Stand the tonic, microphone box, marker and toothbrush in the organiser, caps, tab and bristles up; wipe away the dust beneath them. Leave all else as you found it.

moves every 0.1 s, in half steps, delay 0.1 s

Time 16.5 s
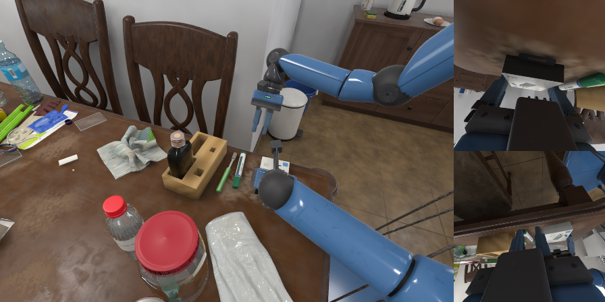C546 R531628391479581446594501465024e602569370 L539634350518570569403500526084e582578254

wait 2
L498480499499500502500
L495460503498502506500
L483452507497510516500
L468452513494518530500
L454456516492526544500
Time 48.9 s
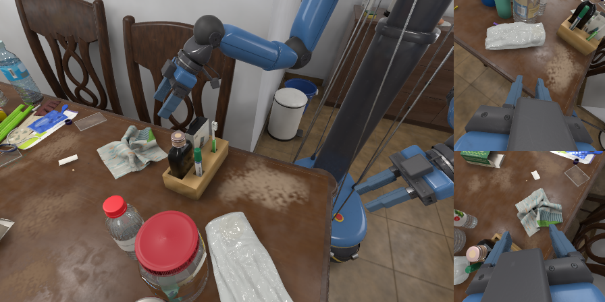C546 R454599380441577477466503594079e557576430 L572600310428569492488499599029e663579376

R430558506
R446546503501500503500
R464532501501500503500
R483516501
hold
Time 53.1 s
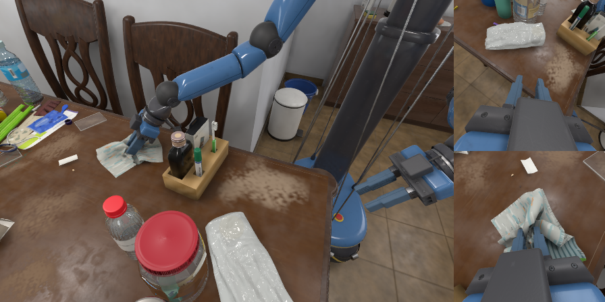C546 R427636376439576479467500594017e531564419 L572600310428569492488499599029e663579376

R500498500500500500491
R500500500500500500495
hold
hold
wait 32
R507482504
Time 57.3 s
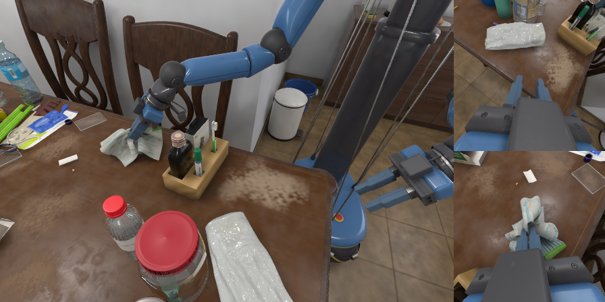C546 R432621378439576479467500594006e539569423 L572600310428569492488499599029e663579376

R537404504499496497500
R540406499499494497500
R545408492499490497500
R551412486497486495500
R555414481498484493500
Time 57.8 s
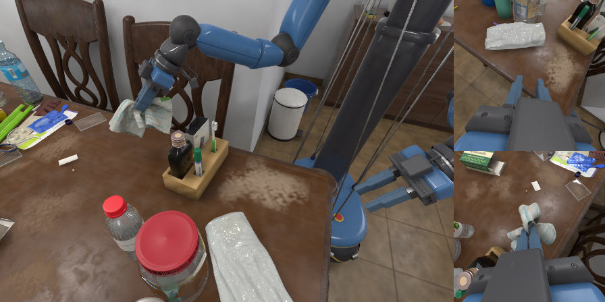C546 R444594378442577474461502592006e546573426 L572600310428569492488499599029e663579376

R556414477498482493500
R559416475496480494500
R561420474496480494500
R570428475497482495500
R577436473499482496500
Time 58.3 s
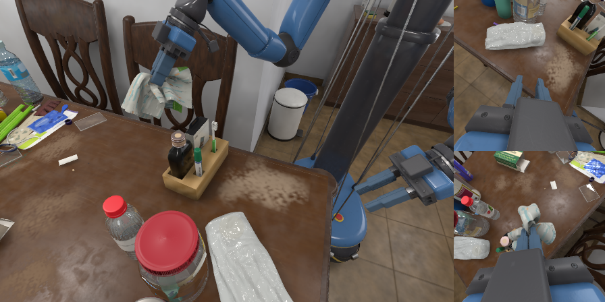C546 R461571372452579463446507584006e546572424 L572600310428569492488499599029e663579376

R585448472499484496500
R592460470499488497500
R597476469500490500500
R599492470501492503500
R598506472503494503500
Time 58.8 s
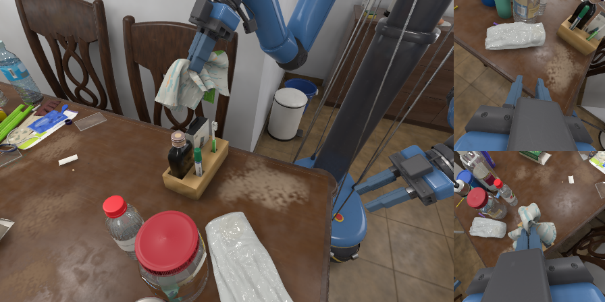C546 R486560364457579457437507577006e551573422 L572600310428569492488499599029e663579376

R597518474503496503500
R591534480503496503500
R584548488503498505500
R570566498501498504500
R549582510501498504500
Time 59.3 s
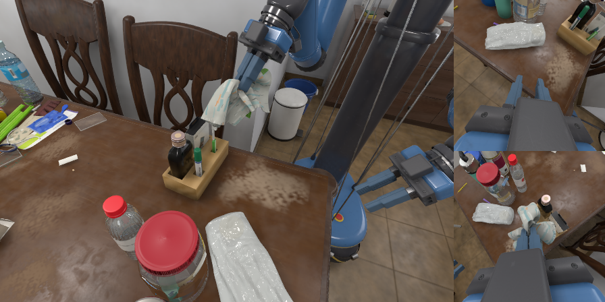C546 R511570359455579458434502575006e569578429 L572600310428569492488499599029e663579376

R525592521
R506596527
R496596530499498502500
R492594529
R494592525499500502500
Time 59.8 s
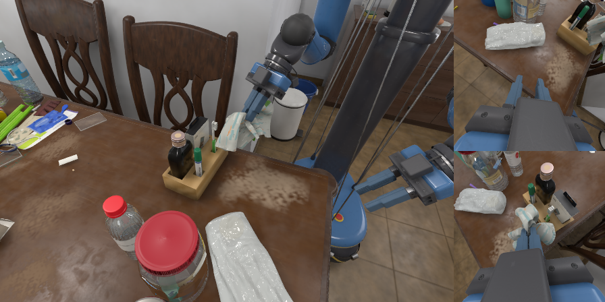C546 R515596366453578458433500575006e584578451 L572600310428569492488499599029e663579376

R496592520
R498590512
R497588508
R499586504
R499580502
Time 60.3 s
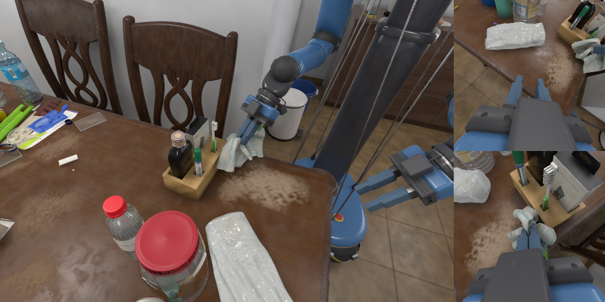C546 R514621370453577458434500575006e590576458 L572600310428569492488499599029e663579376

R500564500
R502548501
R502536501
R500528500
R500516500
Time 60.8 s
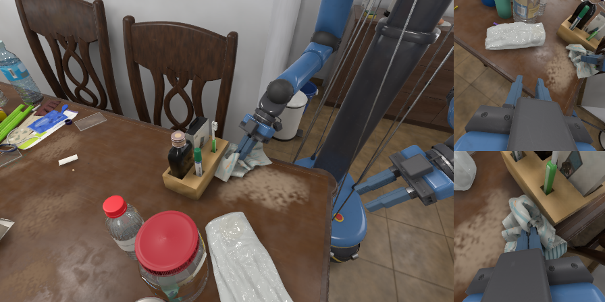C546 R514636370453577458434500575006e589577457 L572600310428569492488499599029e663579376

hold
hold
hold
R520510492501494498500
R542510480501486498500
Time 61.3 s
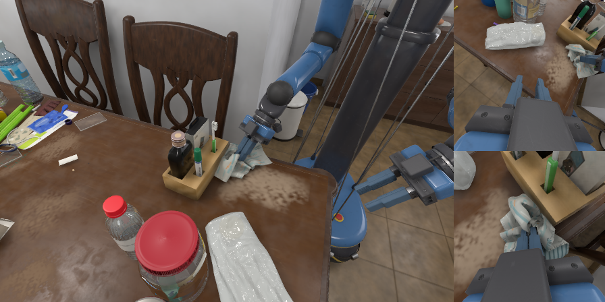C546 R514637369452577457433500574006e589577457 L572600310428569492488499599029e663579376

R565510471503478499500
R581510466503472499500
R586510463501470498500
R587508462501470496500
R589508462501470496500
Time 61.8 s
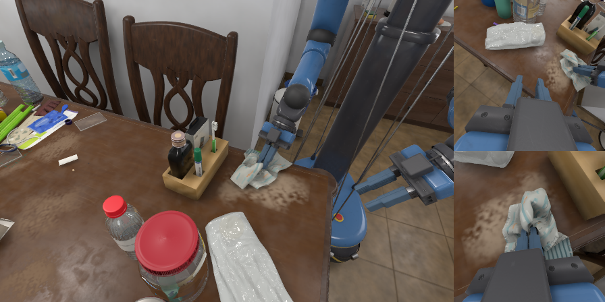C546 R533637360462576447418499557006e587576462 L572600310428569492488499599029e663579376

R589510460501470496500
R589508462501470496500
R589508462503470497500
R584508463503472499500
R574508462501474498500
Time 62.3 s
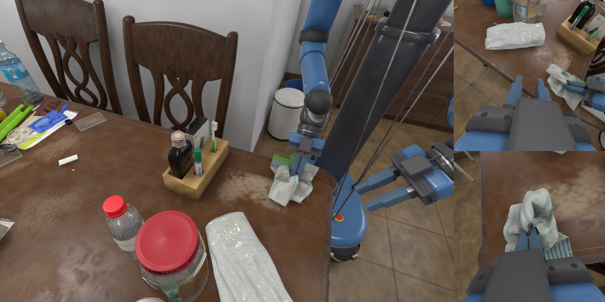C546 R557637350478577440406499533006e580576463 L572600310428569492488499599029e663579376

R540508456
R503508453499496497500
R468508470499506497500
R442508495501514498500
R425508517502520501500
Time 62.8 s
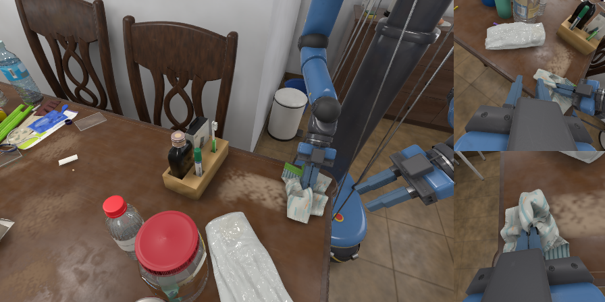C546 R560637340482575437404500528006e578578455 L573600310428569492488499599029e663579376

R414508530502526501500
R410508535502528501500
R408508536502526501500
R408508536502526501500
R410508535502528501500
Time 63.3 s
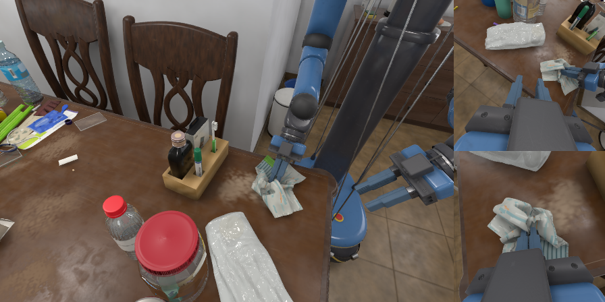C546 R536637347468575442413501549006e582578455 L572600310428569492488499599029e663579376

R410508535502528501500
R409508537502528501500
R411508538503526499500
R416508531504524499500
R432508507502518501500
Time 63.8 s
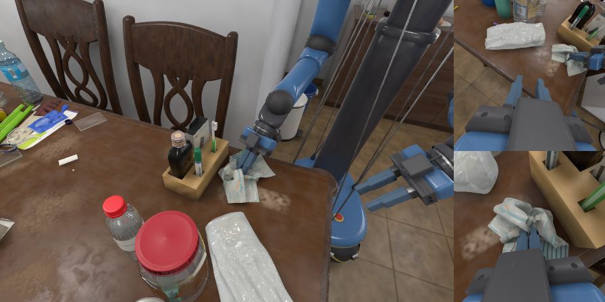C546 R513637356455575451427501569006e583578450 L573600310428569492488499599029e663579376

R450508479501510503500
R468508458501500503500
R489508446499494502500
R526508454500488500500
R560508465503482499500
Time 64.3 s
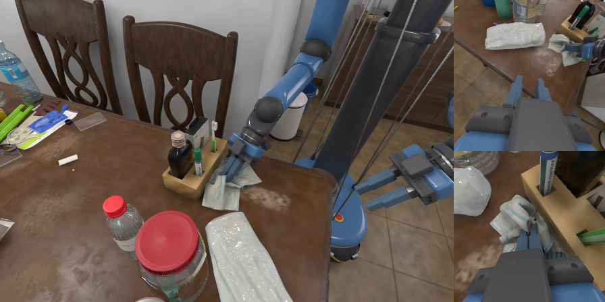C546 R504637347452573452429500570006e577579441 L572600310428569492488499599029e663579376

R581508472503478499500
R589508475501476498500
R592508476501476498500
R593508474503476497500
R591508474503474497500
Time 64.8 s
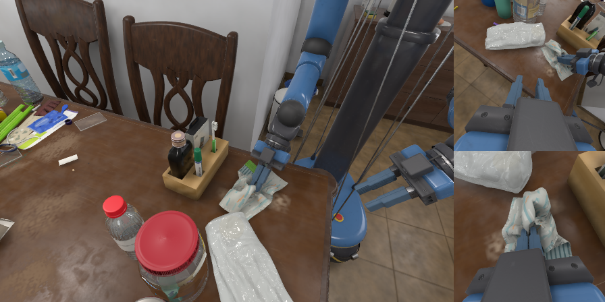C546 R526637340463573443416499554006e579579445 L572600310428569492488499599029e663579376

R591508474501474496500
R593508474503476497500
R590508476503476499500
R584508476503478499500
R572508475501482496500
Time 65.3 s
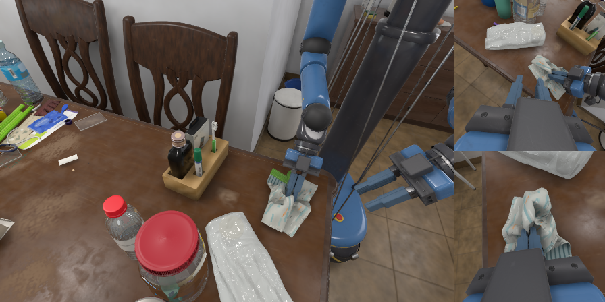C546 R551637332476574437406499534006e578579447 L572600310428569492488499599029e663579376

R536508468501488496500
R496508463501498498500
R459508471500508500500
R432508488500514500500
R416508506500518500500
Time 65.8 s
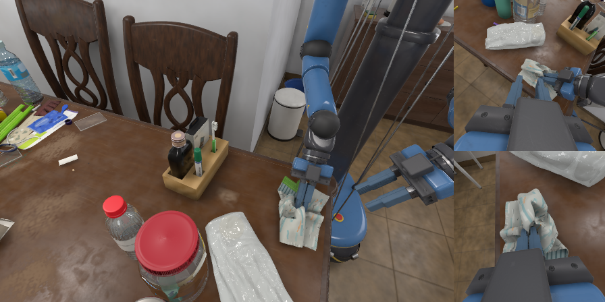C546 R552637325478573436405500532006e577579440 L573600310428569492488499599029e663579376

R408508518500520500500
R408508524502522501500
R408508524502522501500
R406508523502522501500
R406508523502522501500
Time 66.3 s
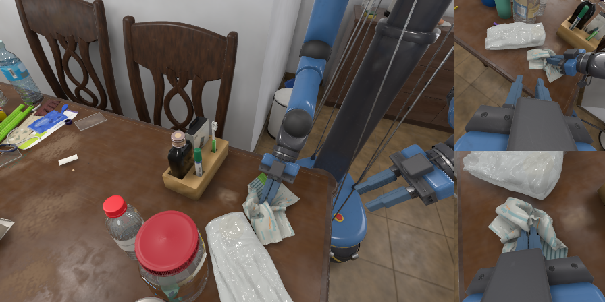C546 R527637329466572440413500549006e576579437 L573600310428569492488499599029e663579376

R406508523502524501500
R408508524502524501500
R412508523502522501500
R424508525500520500500
R454508537503514499500
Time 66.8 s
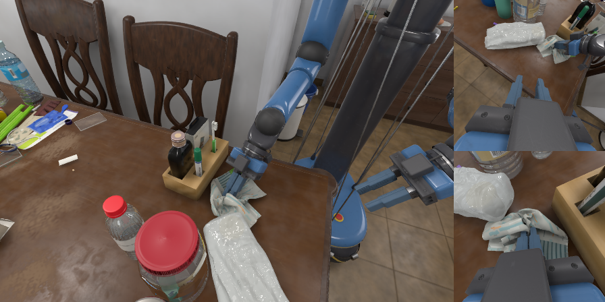C546 R503637334454572447425500566006e571579432 L573600310428569492488499599029e663579376

R487508552505510497500
R514508570505510497500
R531508582506508496500
R536508588506506496500
R535508585506506496500
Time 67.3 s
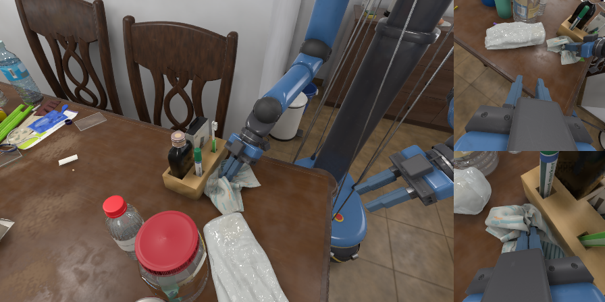C546 R504637351452574453431500572006e576579440 L572600310428569492488499599029e663579376

R531508570506506496500
R523508552
R511508529503504497500
R504508512
R503508505503500499500
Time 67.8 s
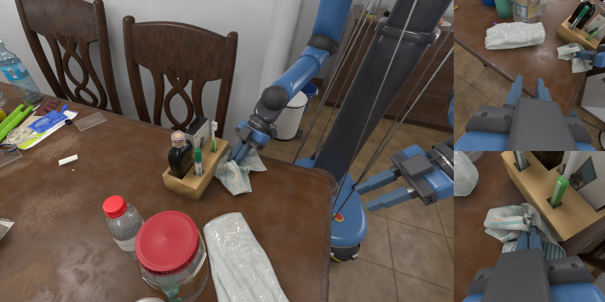C546 R509637364451576456434500575006e586578452 L572600310428569492488499599029e663579376

hold
hold
hold
R504486508
R507460511
R509428511
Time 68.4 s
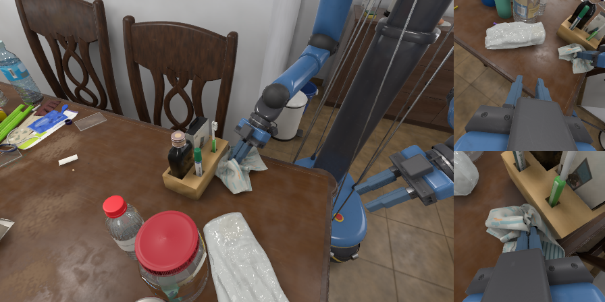C546 R510635365452576457433500575006e586578453 L572600310428569492488499599029e663579376

R513408513501500498500
R513396511
R513394504500502500500
R510396491
R506396477497504501500
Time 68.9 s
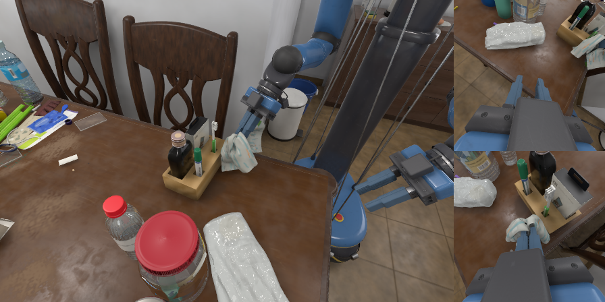C546 R514609367452576457434500575006e589577456 L572600310428569492488499599029e663579376

R504400463496506505500
R501402454496506505500
R493402453494506504500
R480406459494510504500
R458412475496512505500
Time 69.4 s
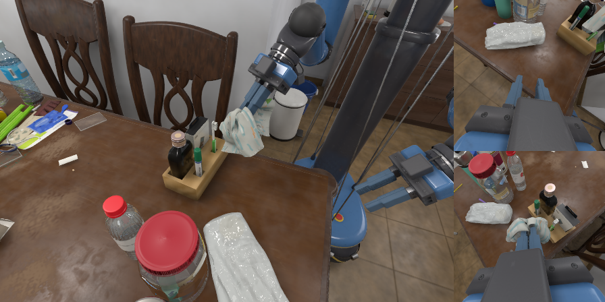C546 R513581357446573457438501579006e579579444 L572600310428569492488499599029e663579376

R435420493499514504500
R416434510501516503500
R408450524504518501500
R404464533504516499500
R403476537504516499500
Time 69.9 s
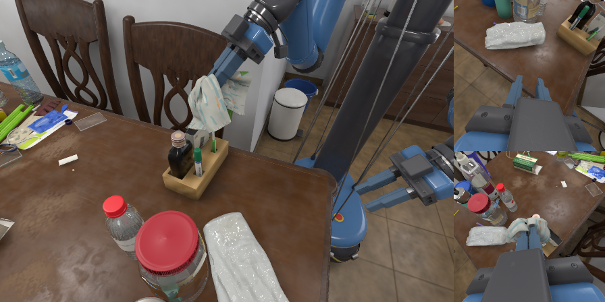C546 R492562358439572466450499587006e565577424 L572600310428569492488499599029e663579376

R401492538504516501500
R401508538504514499500
R404526535503512499500
R407542532501510498500
R415556526501506498500
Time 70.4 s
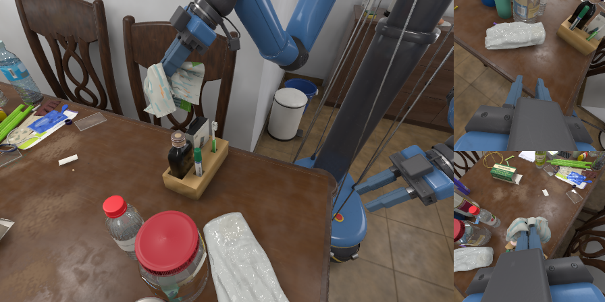C546 R465565368437574476462497592006e551573419 L572600310428569492488499599029e663579376

R422566525501504498500
R429574523499504497500
R432580519499504497500
R435582518499504497500
R437584517499502497500
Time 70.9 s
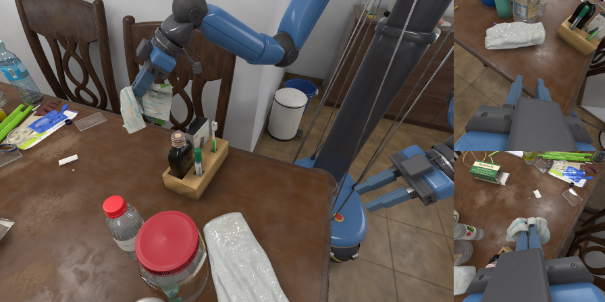C546 R443584374438576479466498594006e544571422 L572600310428569492488499599029e663579376

R445586513499502497500
R455588508
R469590504
R479592499
R486592497
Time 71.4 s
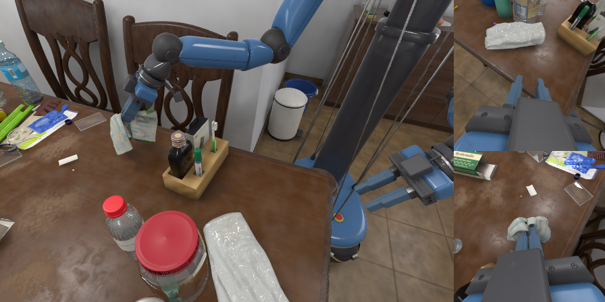C546 R430608377439577479467500594006e538569422 L572600310428569492488499599029e663579376

R491586495
R495576496
R499564497
R503550499
R505538497
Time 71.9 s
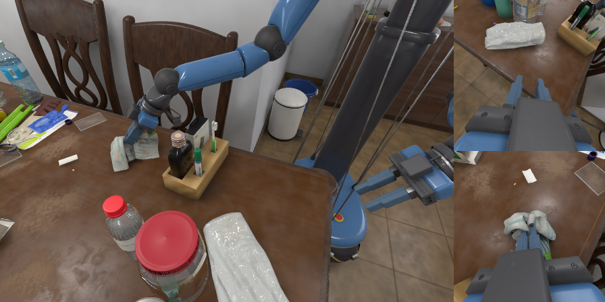C546 R427629376439577479467499594006e534566421 L572600310428569492488499599029e663579376

R504522499
hold
hold
R500500500499500497540
R500500500498500499540
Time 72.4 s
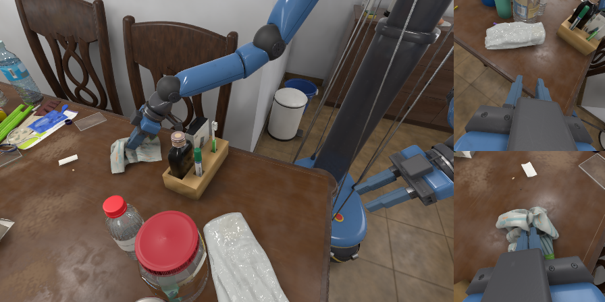C546 R428633376439577479467500594006e533566420 L572600310428569492488499599029e663579376

R500500500500500500540
R502500501502500501540
R501498498500500500527
hold
hold
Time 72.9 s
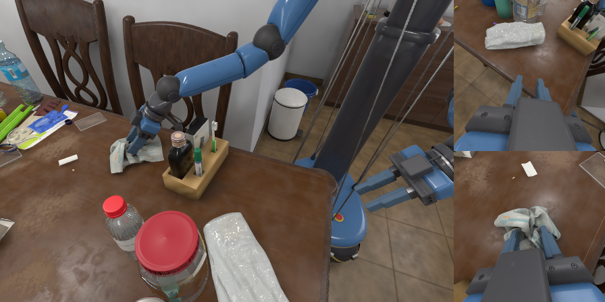C546 R428633376439577479467500594046e533566420 L572600310428569492488499599029e663579376

R503490503
R509474505
R517454506
R525438508
R527430509
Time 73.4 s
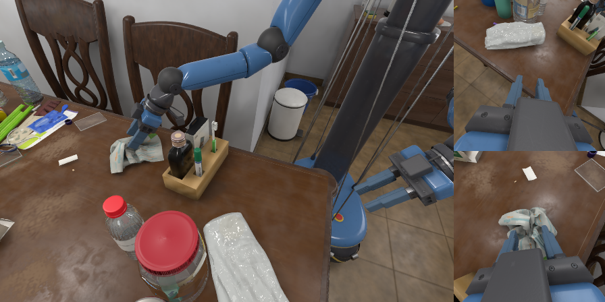C546 R430625377440577479467500594050e537568422 L572600310428569492488499599029e663579376

R527426509
R527426509
R527428509
R523438508
R517450506
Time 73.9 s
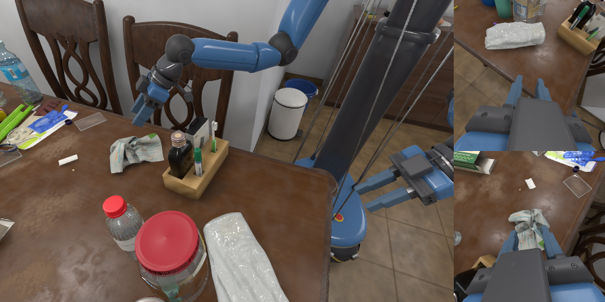C546 R438605380439577479467500594050e545572425 L572600310428569492488499599029e663579376

R510472501
R504490499
R500498500
hold
hold
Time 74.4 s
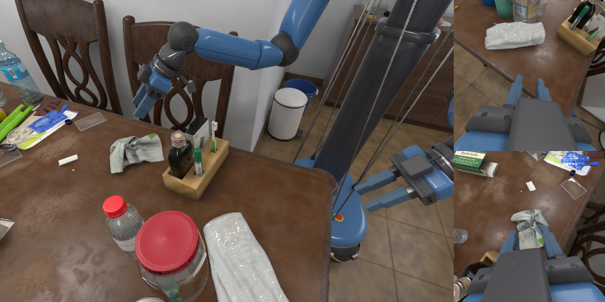C546 R440600380440577479467500594050e546573426 L572600310428569492488499599029e663579376

hold
hold
hold
hold
hold
